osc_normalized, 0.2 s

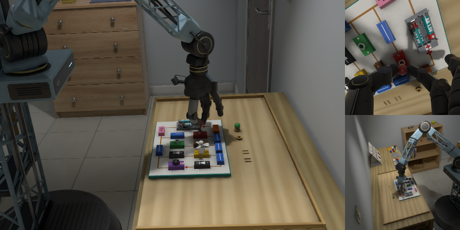R 666 -147 86, 1 0 -100, 54 84 0, 16, tips 0 -21 175, 30 95 176, 0 18 177, -30 95 176. Base. Camera 578 -1379 708, -1 90 -43, 100 -2 -6

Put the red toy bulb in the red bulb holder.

[-0.008, 0.003, -0.006, 0.000, 0.000, 0.000, 0.99, 0.000, 0.000, 0.000, 0.000, 0.000, 0.000, 0.000, 0.000, 0.000, 0.000, 0.000, 0.000, 0.000, 0.000, 0.000]
